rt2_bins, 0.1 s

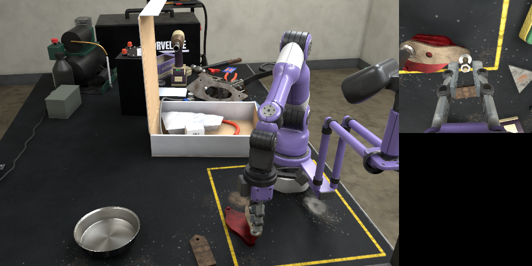R 168 254 78, 0 0 -100, 0 100 0, 20. Camera 385 883 658, -12 -87 -48, -99 14 0

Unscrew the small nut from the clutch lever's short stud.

0 128 128 128 128 128 84 163
